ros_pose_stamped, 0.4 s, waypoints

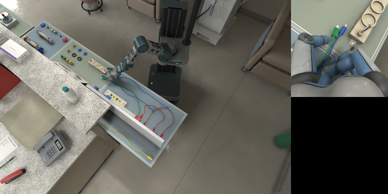R 368 -540 833, -3 -65 -76, -81 46 -36, 57, tips 0 -45 157, -17 0 125, 0 31 158, 23 0 95. Base. Camera 1176 -28 2247, -40 -9 -91, -15 99 -3
pose: {position: {x: 0.3682, y: -0.5403, z: 0.8329}, orientation: {x: 0.422, y: -0.838, z: 0.301, w: 0.172}}
gripper: {position: 0.0567}
thumb: {thumb_x: 0.0000, thumb_y: -0.0452, thumb_z: 0.1574}
index: {index_x: -0.0166, index_y: 0.0000, index_z: 0.1250}
middle: {middle_x: 0.0000, middle_y: 0.0305, middle_z: 0.1580}
ring: {ring_x: 0.0226, ring_y: 0.0000, ring_z: 0.0955}
base: {forward: 0.0000, left: 0.0000, turn_left: 0.000}

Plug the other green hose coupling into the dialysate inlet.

pose: {position: {x: 0.3668, y: -0.5422, z: 0.8235}, orientation: {x: 0.416, y: -0.839, z: 0.303, w: 0.176}}
gripper: {position: 0.0565}
thumb: {thumb_x: 0.0000, thumb_y: -0.0457, thumb_z: 0.1572}
index: {index_x: -0.0202, index_y: 0.0000, index_z: 0.1205}
middle: {middle_x: 0.0000, middle_y: 0.0306, middle_z: 0.1580}
ring: {ring_x: 0.0234, ring_y: 0.0000, ring_z: 0.0989}
base: {forward: 0.0001, left: 0.0000, turn_left: 0.000}
